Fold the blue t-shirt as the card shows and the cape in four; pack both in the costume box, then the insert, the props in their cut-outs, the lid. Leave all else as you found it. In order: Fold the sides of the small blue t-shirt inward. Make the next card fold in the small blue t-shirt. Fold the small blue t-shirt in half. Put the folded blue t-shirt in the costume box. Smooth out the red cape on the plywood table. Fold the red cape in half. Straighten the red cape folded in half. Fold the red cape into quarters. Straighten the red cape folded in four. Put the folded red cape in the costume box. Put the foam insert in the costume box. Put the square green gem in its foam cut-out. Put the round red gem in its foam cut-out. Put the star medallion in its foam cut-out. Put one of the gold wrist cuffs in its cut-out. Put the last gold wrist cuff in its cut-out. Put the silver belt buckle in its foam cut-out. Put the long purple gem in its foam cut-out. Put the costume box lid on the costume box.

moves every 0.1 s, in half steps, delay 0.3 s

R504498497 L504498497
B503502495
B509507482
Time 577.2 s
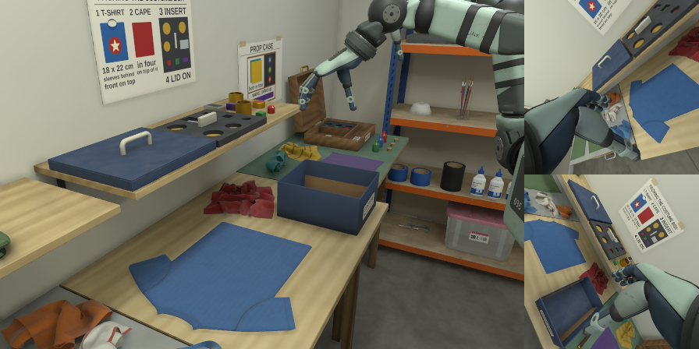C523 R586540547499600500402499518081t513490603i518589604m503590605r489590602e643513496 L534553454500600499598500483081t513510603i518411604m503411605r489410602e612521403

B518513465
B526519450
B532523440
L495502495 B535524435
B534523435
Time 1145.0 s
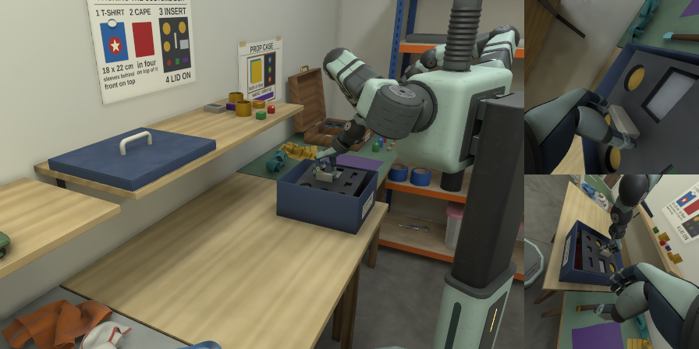C523 R617608610500600500407500464035t512515604i517563606m503563605r489564602e695532591 L554644577497600493588499452041t514499606i513428607m505463553r492463546e554545539

hold
L499498496
L500498498
L500498500
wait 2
L502500498
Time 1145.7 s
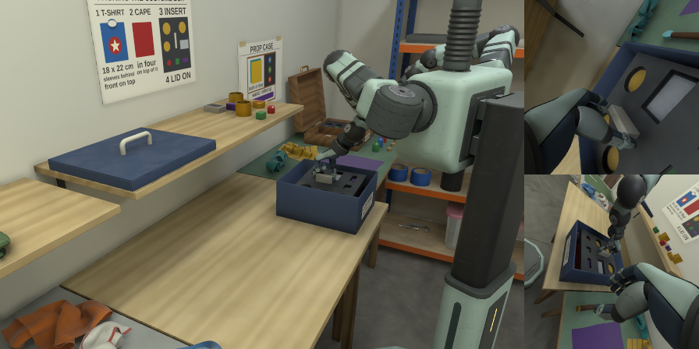C523 R617608610500600500407500464035t512515604i517563606m503563605r489564602e695532591 L554645577497600493588499452041t514498606i513428607m505463553r492463546e554546539

hold
L502500498
L500502498
L500502498
L502504498
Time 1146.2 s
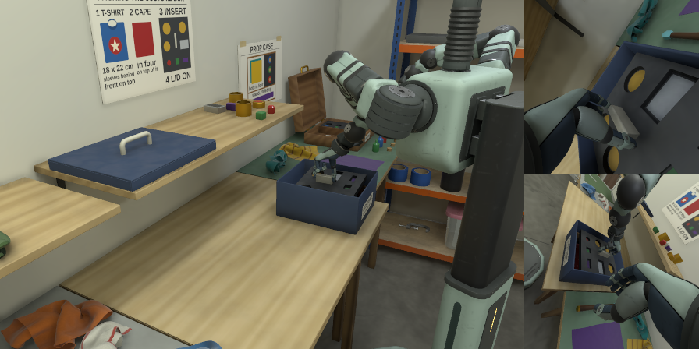C523 R617608610500600500407500464035t512515604i517563606m503563605r489564602e695532591 L555646578497600493588499452041t513498606i513428607m505463553r492463546e555546539

L502504498e494514501
L500506498e492518502
L500506498e490516500
L499508496e494516501
L499508496e498516502
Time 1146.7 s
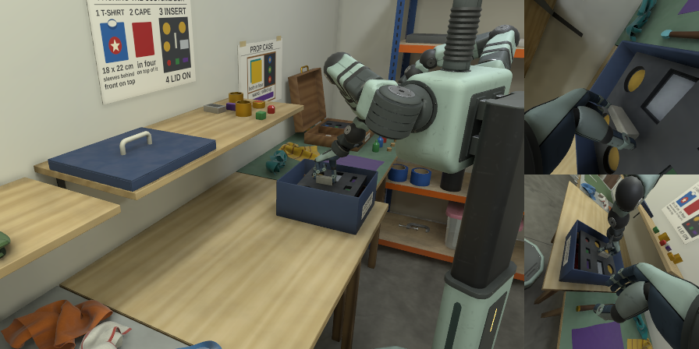C523 R617608610500600500407500464035t512515604i517563606m503563605r489564602e695532591 L555647578497600493588499452041t513498606i513428607m505463553r492463546e554548539

L499508496
L502508498
L500506498t499492501
L500498498
L499498496
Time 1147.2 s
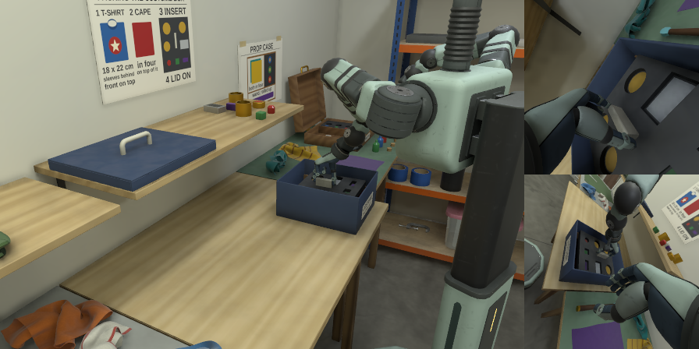C523 R617608610500600500407500464035t512515604i517563606m503563605r489564602e695532591 L555650578497600493588499452041t513498606i513428607m505463553r492463546e553552540

hold
hold
hold
hold
hold
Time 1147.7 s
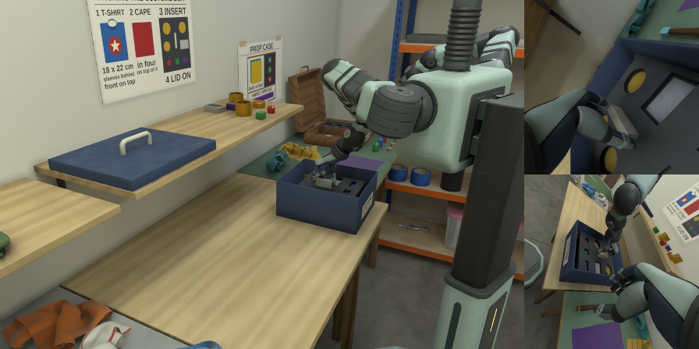C523 R617608610500600500407500464035t512515604i517563606m503563605r489564602e695532591 L555650578497600493588499452041t513498606i512428607m505463553r492463546e553551539

Lt500497500i501504500
Lt500501500i499500500
Li500499500
Lt500501500
Li500499500
Lt500501500i500499501
Lt500503499i500494500m500500501r500500501
Lt500507498i500488497m500501504r500501504
Lt500509498i501487496m500500505r500503505
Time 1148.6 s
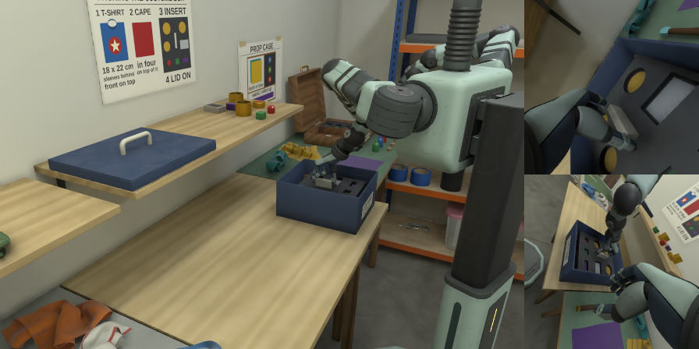C523 R617608610500600500407500464035t512515604i517563606m503563605r489564602e695532591 L555650578497600493588499452045t513501606i512424607m505463553r492463546e553551539

Lt500507498i501492497m500500505r500502506
Lm500500505r500501505
Li500497499
Li500496499m500500503r500500502
hold
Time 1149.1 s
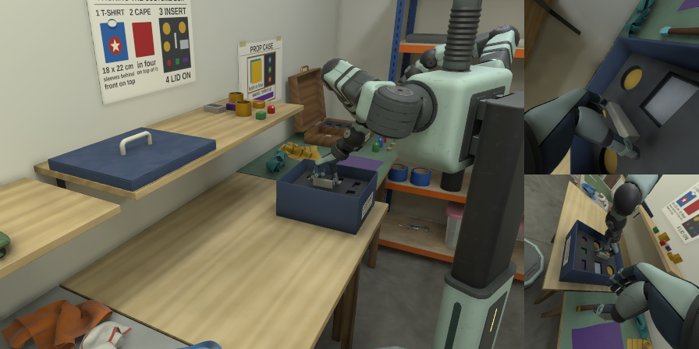C523 R617608610500600500407500464035t512515604i517563606m503563605r489564602e695532591 L555650578497600493588499452058t513509604i513414605m505463559r492466552e553551539

Li500496499m500500501
Li500499500
hold
Li500501500
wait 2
Li500501501
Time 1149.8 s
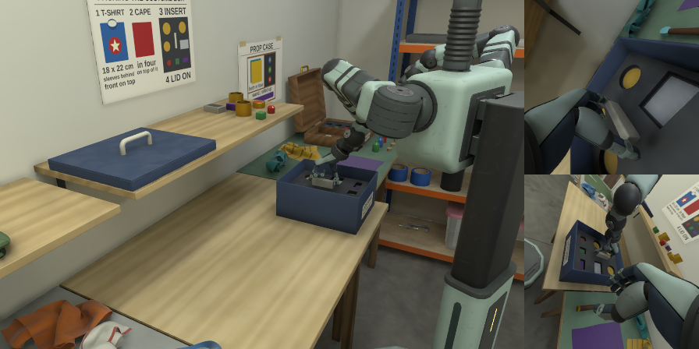C523 R617608610500600500407500464035t512515604i517563606m503563605r489564602e695532591 L555650578497600493588499452061t513510603i513410603m505463562r492466555e553551539

hold
hold
hold
Li500502501
hold
Li500503501
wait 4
Li499501500
hold
hold
hold
Li500501500
Li501502500
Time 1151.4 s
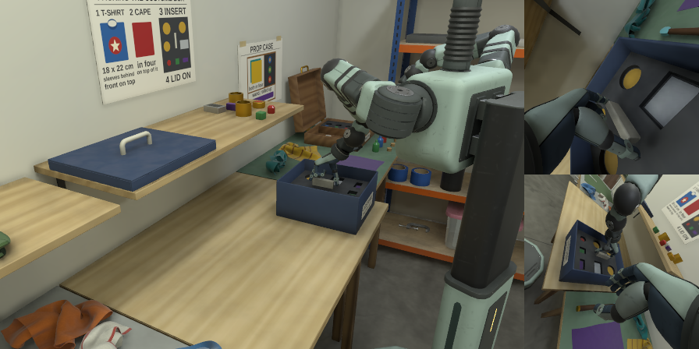C523 R617608610500600500407500464035t512515604i517563606m503563605r489564602e695532591 L555650578497600493588499452060t513510603i512413604m505463562r492466555e553551539

hold
Li501503501
Li500504501
Li500505502
Li500505502
Li500506502
Li500506501
hold
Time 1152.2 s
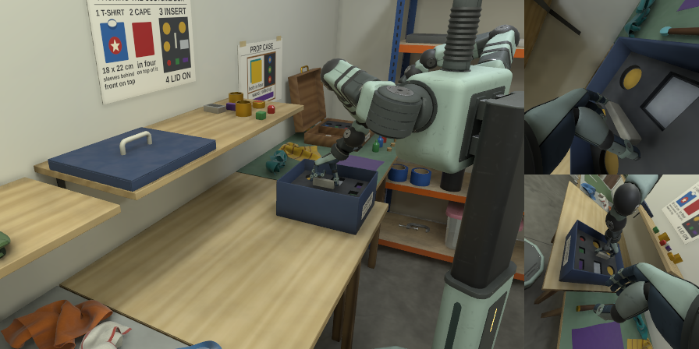C523 R617608610500600500407500464035t512515604i517563606m503563605r489564602e695532591 L555650578497600493588499452058t513510603i513415605m505463562r492466555e553551539

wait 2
Li500504501
hold
Li500505501
L500500498
L498500498
L498498498
L496498499
L494496499
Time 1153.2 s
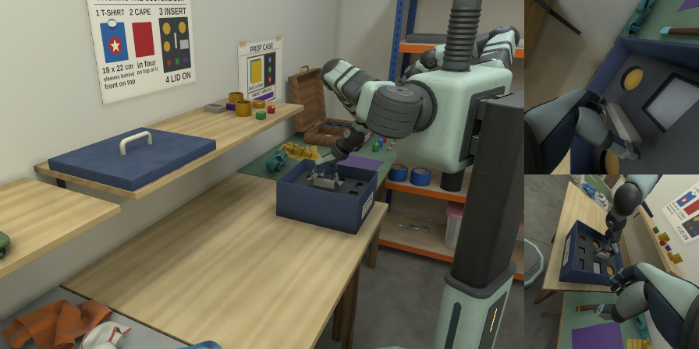C523 R617608610500600500407500464035t512515604i517563606m503563605r489564602e695532591 L554650578497600493588499452057t513511603i513420606m505463562r492466555e553551539

L494492499
L496488499
L498484498i501501500
L498476498
L499470496t500497500
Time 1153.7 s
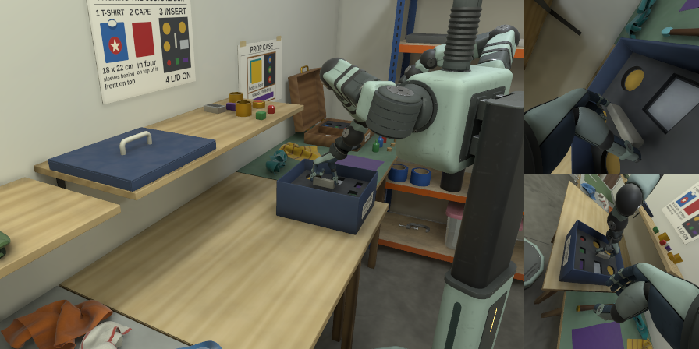C523 R617608610500600500407500464035t512515604i517563606m503563605r489564602e695532591 L553649579497600493588499452057t513512603i513421606m505463562r492466555e552550539

L499468496t500499500i500499500
L500468498i499492499
L500474498i499490498
Lt500501500i499492498
hold
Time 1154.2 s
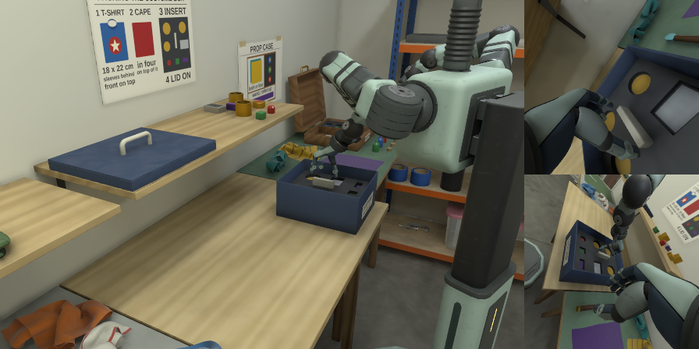C523 R617608610500600500407500464035t512515604i517563606m503563605r489564602e695532591 L553642579497600494588499452055t513510603i514421606m505463562r492466555e551546538

hold
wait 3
Li501500500m500500501
Li503500500m499499511
Li505499500m499490528
Li506499500m499465539
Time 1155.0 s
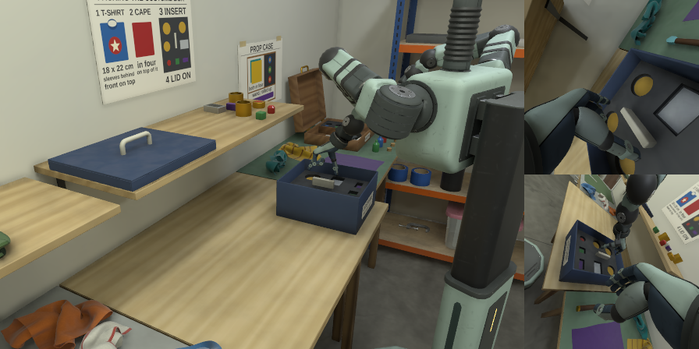C523 R617608610500600500407500464035t512515604i517563606m503563605r489564602e695532591 L553640579497600493588499452061t513511603i513411604m505463563r492466555e551544537

Lm501454530
Lm501458514
Lm501478501
Lm500490499
Lm500496500
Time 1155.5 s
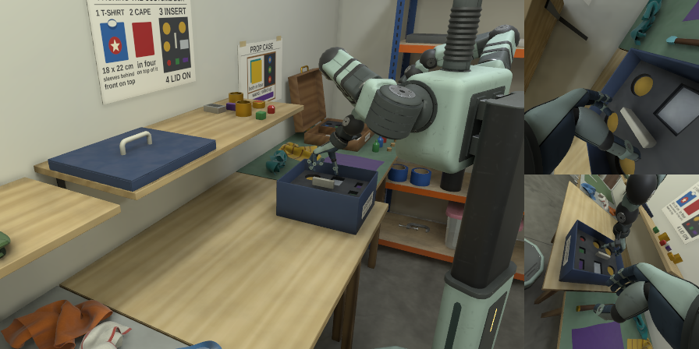C523 R617608610500600500407500464035t512515604i517563606m503563605r489564602e695532591 L553640579497600493588499452080t513511603i519411604m505427605r492466555e551544537

hold
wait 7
L499496496t500493501i500505501m500502500
L499492496502504500500t500490501i500509501m500505500
L499484496502508500500t500488501i500511501m500508500
L501478494502510500500t500488500i500511500m500510500
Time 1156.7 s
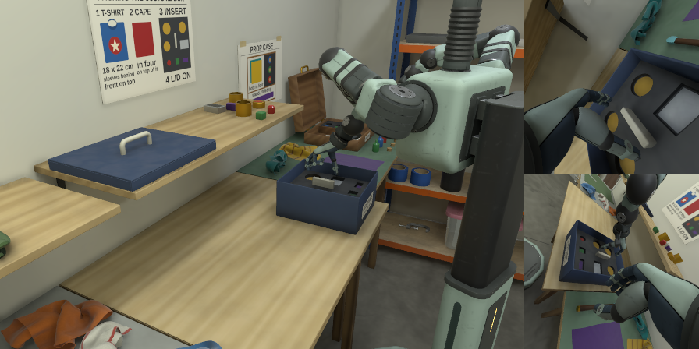C523 R617608610500600500407500464035t512515604i517563606m503563605r489564602e695532591 L553640579497600493588499452081t513509603i520412604m505411605r492466555e551543537

L499472494504512497500t500488500i500510500m500511500
L499468494504516497500t500494500i500506500m500511500
L496460493504520497500t500495500i500505500m500510500
L498452490504524497500i500504500m500505500
L496446491505526497500i500501500m501500500
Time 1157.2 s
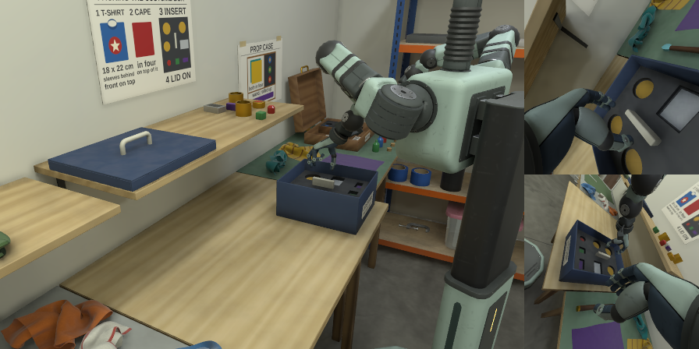C523 R617608610500600500407500464035t512515604i517563606m503563605r489564602e695532591 L553634578498600496582499443052t513492604i520428605m505425605r492466555e547537534

L496444489505530497500t500494500i500502500m500501500e454460454
L494442489504532497500t500499500
L491442487502532500500t500497500i500502500m500502500
L489440488500534500500t500502500m500502500
L487440488500534500500
